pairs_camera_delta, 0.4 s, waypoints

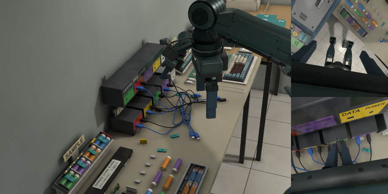R 82 -97 1607, -40 65 65, 43 -49 76, 11. L 140 4 836, 7 85 52, -6 -52 85, 110. Base. Camera 915, -7 -85 -52

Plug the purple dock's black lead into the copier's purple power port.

R: position x=-25 y=-13 z=-16 rotation rx=-0.1 ry=-0.1 rz=-0.1 grip=-11 | base forward=+0 left=+0 turn_left=+0.0
